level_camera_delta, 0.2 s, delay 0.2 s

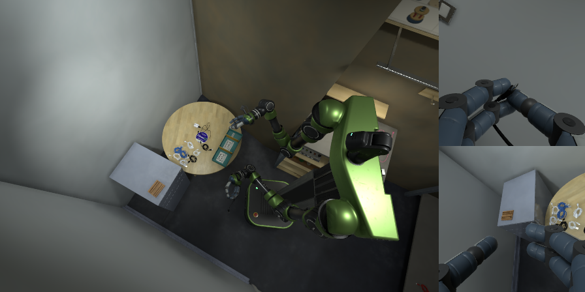R 91 1188 594, -81 57 -12, 25 53 81, 30, tips 0 -24 145, 12 23 146, -12 23 146. L 76 1358 188, -38 -15 -91, -80 -45 40, 0, tips 0 3 144, 12 -10 147, -12 -1 145. Base. Camera 1984, 1 93 36, 100 -1 0

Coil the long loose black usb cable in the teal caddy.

R500500500t500500500i500500500m500500500 L537585488502439424500t500489494i500512495m500507496 B500500500
